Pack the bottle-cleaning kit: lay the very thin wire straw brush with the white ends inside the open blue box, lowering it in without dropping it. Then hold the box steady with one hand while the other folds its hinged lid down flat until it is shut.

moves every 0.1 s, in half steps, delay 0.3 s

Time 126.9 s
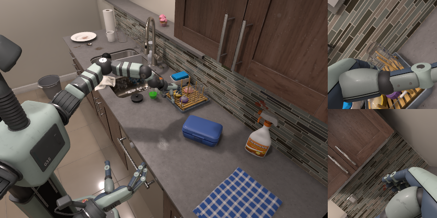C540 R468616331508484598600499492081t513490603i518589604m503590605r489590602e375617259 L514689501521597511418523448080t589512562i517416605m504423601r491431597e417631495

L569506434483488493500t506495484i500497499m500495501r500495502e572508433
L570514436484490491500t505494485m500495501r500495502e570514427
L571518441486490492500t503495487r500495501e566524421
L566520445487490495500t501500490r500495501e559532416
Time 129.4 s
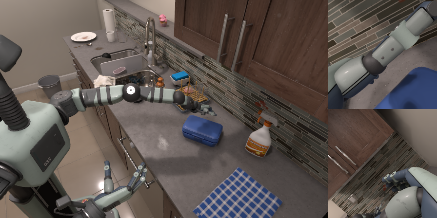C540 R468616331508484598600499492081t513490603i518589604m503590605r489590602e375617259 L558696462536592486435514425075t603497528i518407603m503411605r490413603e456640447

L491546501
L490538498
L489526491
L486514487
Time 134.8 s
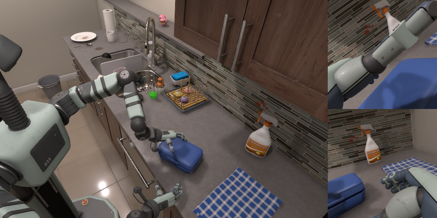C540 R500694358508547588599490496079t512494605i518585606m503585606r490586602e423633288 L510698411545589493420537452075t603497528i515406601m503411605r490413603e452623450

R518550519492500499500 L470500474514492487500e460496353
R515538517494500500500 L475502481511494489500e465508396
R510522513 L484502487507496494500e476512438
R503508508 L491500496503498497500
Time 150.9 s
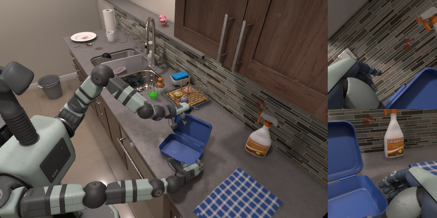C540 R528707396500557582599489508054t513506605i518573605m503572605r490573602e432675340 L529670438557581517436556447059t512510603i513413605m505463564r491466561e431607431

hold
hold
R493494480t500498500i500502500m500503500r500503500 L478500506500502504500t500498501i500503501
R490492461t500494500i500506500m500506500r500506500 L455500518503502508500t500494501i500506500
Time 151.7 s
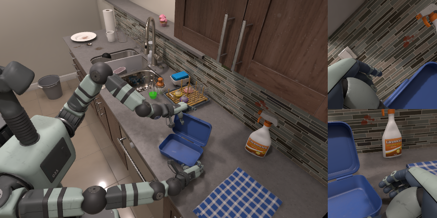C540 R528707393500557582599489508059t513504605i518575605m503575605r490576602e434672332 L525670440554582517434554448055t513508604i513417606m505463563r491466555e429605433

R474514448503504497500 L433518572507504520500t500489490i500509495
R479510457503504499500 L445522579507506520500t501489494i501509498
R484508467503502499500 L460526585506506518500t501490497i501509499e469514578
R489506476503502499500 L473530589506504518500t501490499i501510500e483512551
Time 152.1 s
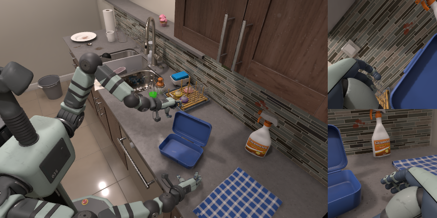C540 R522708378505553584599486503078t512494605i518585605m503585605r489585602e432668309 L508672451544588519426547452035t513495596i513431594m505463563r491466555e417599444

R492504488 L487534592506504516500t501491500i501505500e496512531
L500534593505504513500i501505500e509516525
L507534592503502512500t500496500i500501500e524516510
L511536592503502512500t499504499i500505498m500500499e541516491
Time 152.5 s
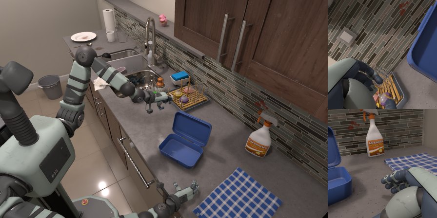C540 R519711371508552585599485500079t512494605i518585605m503585605r489586602e430668301 L499678470532592521418538457017t514482590i514442592m505463563r491466555e409600459

L512534585504502510500t500504500i500501500e553518483
L512530579504502510500t501500500e551524493
L511526567503504508500t501497500e538530512
L507522555502502505500t500496500m500500501e527530524
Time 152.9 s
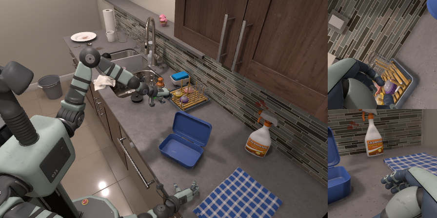C540 R519711370508552585599485500079t512494605i518585605m503585605r489586602e429668301 L500687491523595523414531460009t514477590i515446591m505463563r491466555e413603461

R496496498 L502516542502500505500t500497499i501504499m500500499r500500499
L501510529t500499500i499500500m500500501r500499500
L498504514502502501500t500499500i500499500r500500501
Lm500500501r500500501
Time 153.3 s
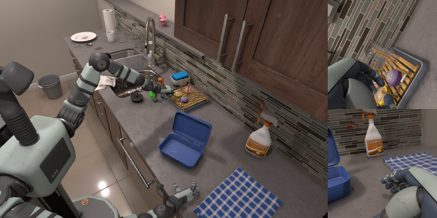C540 R519711370508552585599485500079t512494605i518585605m503585605r489586602e429668301 L503693506517595525411526462008t515476590i515447592m505463562r491466555e421609463

L499496497500500500500i500499500
hold
hold
hold
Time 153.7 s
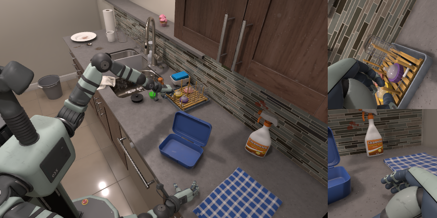C540 R519711370508552585599485500079t512494605i518585605m503585605r490586602e429668301 L503695510515595526410524463007t515475590i515447592m505463563r491466556e422611465

hold
L517502505500498504500
L540506513502498510500
L566512519503498514500
L579516524504496517500
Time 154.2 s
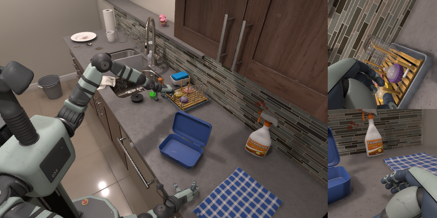C540 R519711370508552585599485500079t512494605i518585605m503585605r489586602e429668301 L503695511514595526410524463007t515474590i515447591m505463563r491466556e422611465

L572522524505496515500
L558524518503496512500
L530530511
L507538503
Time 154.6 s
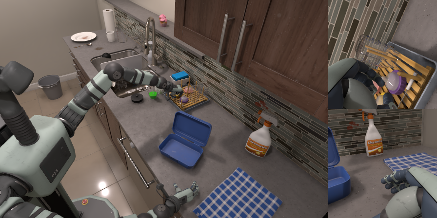C540 R519711370508552585599485500079t512494605i518585605m503585605r490586602e429668301 L518699515503596528409514461007t515474590i515447591m505463563r491466556e435621463

L498540499
L499540497
L499536497500496500500
L497530497500494500500
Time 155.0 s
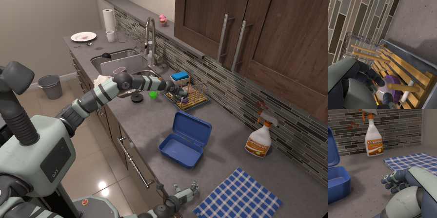C540 R519711370508552585599485500079t512494605i518585605m503585605r490586602e429668300 L525707518498596529409510460007t515474590i515447592m505463563r491466556e443634463

L496522498500492500500
L496518498500492500500
L496510498
L494506498500498500500
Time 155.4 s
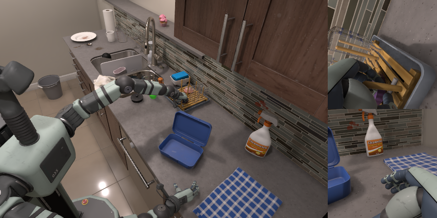C540 R519711370508552585599485500079t512494605i518585605m503585605r490586602e429668301 L525715517497596529410510457007t515474590i515447591m505463563r491466556e446639462

hold
Lt501501502
hold
Lt502502502
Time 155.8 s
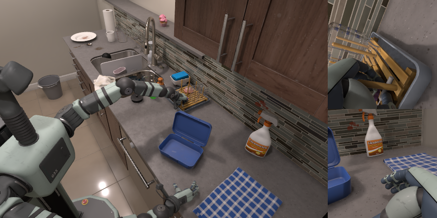C540 R519711370508552585599485500079t512494605i518585605m503585605r490586602e429668301 L525716517496596529412511454006t514473589i515447591m505463563r491466556e447641462

Lt502502502
hold
hold
Lt502502503
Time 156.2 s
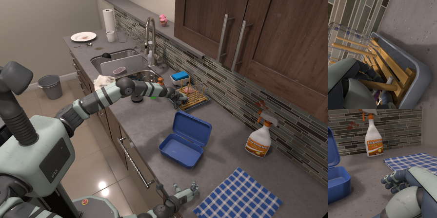C540 R519711370508552585599485500079t512494605i518585605m503585605r490586602e429668301 L525716517496596529412511454006t514474589i515447591m505463563r491466556e447641462

hold
Lt503503503
hold
hold
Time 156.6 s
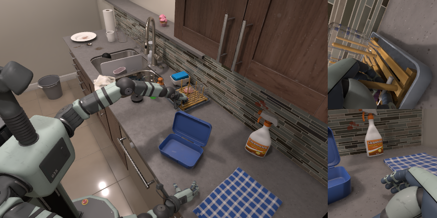C540 R519711370508552585599485500079t512494605i518585605m503585605r490586602e429668301 L525716517496596529412511454006t514474590i515447591m505463563r491466556e447641462

hold
hold
hold
Lt503503502
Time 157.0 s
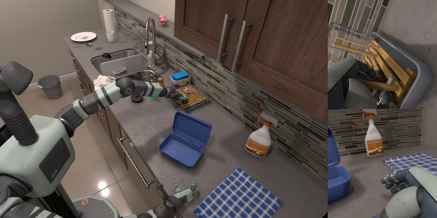C540 R519711370508552585599485500079t512494605i518585605m503585605r490586602e429668301 L525716518496596529412511454006t514474590i515447591m505463563r491466556e447641462

hold
Lt503504502
hold
hold
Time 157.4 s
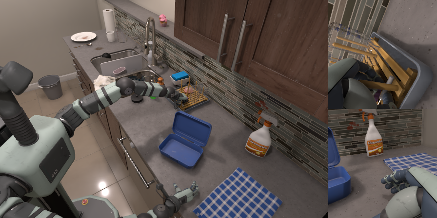C540 R519711370508552585599485500079t512494605i518585605m503585605r490586602e430668301 L525716518496596529412511454006t514474590i515447591m505463563r491466556e447641462

hold
hold
hold
hold
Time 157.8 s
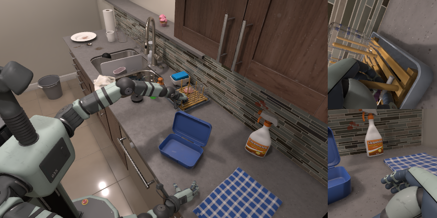C540 R519711370508552585599485500079t512494605i518585605m503585605r490586602e429668301 L525716518496596529412511454007t515474590i515447591m505463563r491466556e447641462

hold
hold
hold
Lt503504503
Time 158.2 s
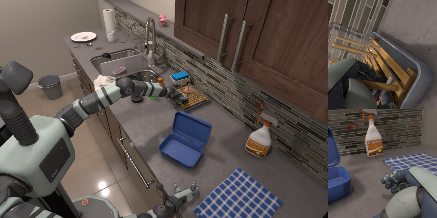C540 R519711370508552585599485500079t512494605i518585605m503585605r490586602e429668301 L525716518496596529412511454007t515474590i515447591m505463563r491466556e447641462

hold
Lt502504503
hold
hold
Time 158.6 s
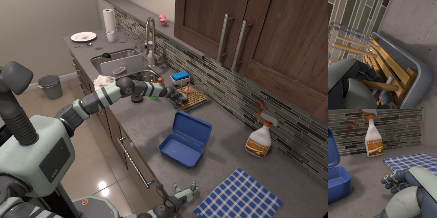C540 R519711370508552585599485500079t512494605i518585605m503585605r490586602e430668301 L525716518496596529412511454007t515474590i515447591m505463563r491466556e447641462

L496508498500490500500t502503502
L496508498500480500500t500498500i500504500
L497508497500484500500t500496500i500505500
hold
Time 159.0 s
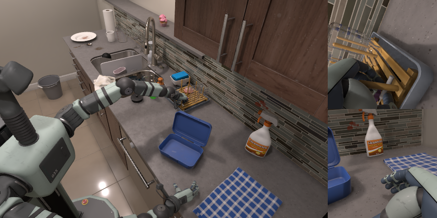C540 R519711370508552585599485500079t512494605i518585605m503585605r490586602e429668301 L525716518496596529412511454007t515475591i515447591m505463563r491466556e447641462

Li501505500
Li501505500
Lt502498501i501505500
Lt501497501i500505500
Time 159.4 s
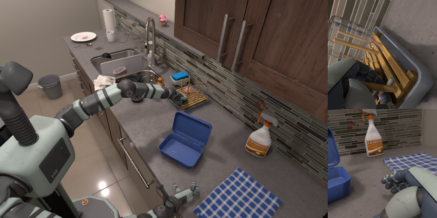C540 R519711370508552585599485500079t512494605i518585605m503585605r490586602e429668301 L525716517494596529417511446002t513472590i515451592m505463563r491466556e448643460

Lt501498499i500503498m500500499r500500499
L496504498t502494496i501506496m500500497r500500497
L496502500t503490494i502509493
L496498500i502509494m500500497
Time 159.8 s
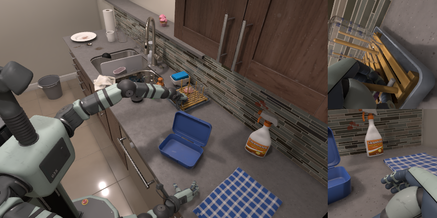C540 R519711370508552585599485500079t512494605i518585605m503585605r490586602e429668301 L525716517494596529417511446000t513471591i516455592m506463563r491466556e448643460

L496492498t503489495i502510494m500500497r500500498
L496484498t502489495r500500498
L495478496t501493498i501507497m500500497r500500498
L495484496t501497499i501504498r500500498
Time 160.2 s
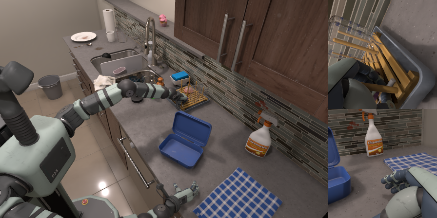C540 R519711370508552585599485500079t512494605i518585605m503585605r490586602e429668301 L525716518494596528417511446000t514470589i516455591m506463559r491466553e448643460

Lm500500497r500500498
Lt501496498r500499498
Lm500500498r500499498
L496494500
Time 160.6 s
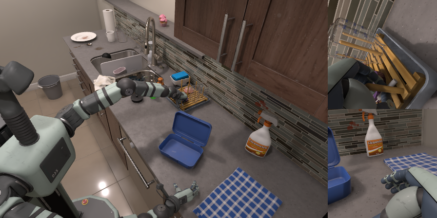C540 R519711370508552585599485500079t512494605i518585605m503585605r489586602e429668301 L525713517494596529417511446000t514470590i516455592m506463556r491466550e448641460

L496474498
L496452498m500499499r500499499
L494438498501500498500
L493434495500500496500
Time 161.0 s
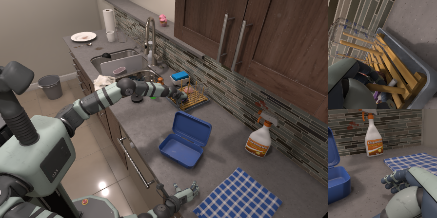C540 R519711370508552585599485500079t512494605i518585605m503585605r490586602e429668301 L525713518494596528417511446000t514470590i516455592m506463554r491465548e448641460

L484436482498500488500
L468446463496498483500
L449468440499494487500
L433486422501492492500
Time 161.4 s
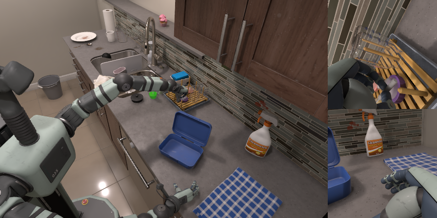C540 R519711370508552585599485500079t512494605i518585605m503585605r490586602e429668300 L524700517496596528417513446000t514470590i516455592m506462553r491464547e445634459

L429494416502490496500i500505497
L427498415501488498500t501494497i501506496
L425500414501488498500t501493497i501507496
L425498414502488496500t501491496i502508495
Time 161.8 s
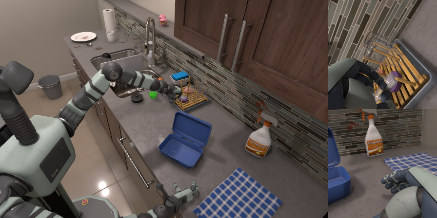C540 R519711370508552585599485500079t512494605i518585605m503585605r490586602e429668301 L513694504504596528421520442000t514470590i516455592m506462553r491464547e435617455

L428498413502488496500i501509494
L433498413501488498500t501490495i502510493
L446500406501488498500
L465502398502488496500t502489495i501511493
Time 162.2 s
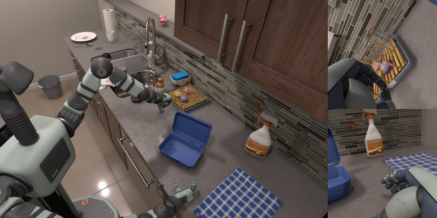C540 R519711370508552585599485500079t512494605i518585605m503585605r489586602e429668301 L498694485505596529428523435000t514470590i516455592m506462553r491464547e428606445

L493504397502488496500t502491496i501509494r500499499
L521506398501490498500t502492497i501509495
L543508403501492498500t501496499i501506497
L554508412501492498500t501495498i501506496
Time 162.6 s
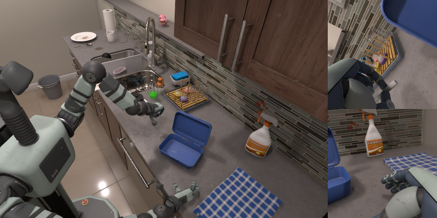C540 R519711370508552585599485500079t512494605i518585605m503585605r490586602e430668301 L488694464505595531434526430000t513469590i516455592m506462553r491464547e425602429

L560508415499492497500t502494497i502507495
L562508415499494497500t502492496i502508494
L564508414501494498500t502491496i501509494
L564506416501494498500t502490496i499510494e539578449
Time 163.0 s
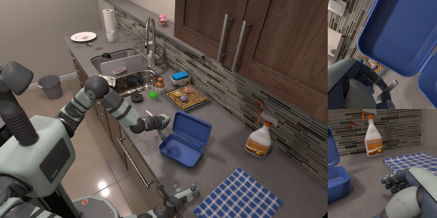C540 R519711370508552585599485500079t512494605i518585605m503585605r490586602e429668301 L499696443504595532440528425000t513470590i516455592m506462553r491463546e430609412

L561506417502494496500t502489495i501511493e542592452
L557506426502492496500e536604455
L548506438499494497500e530608454
L540504447499496497500i502511492e521614461
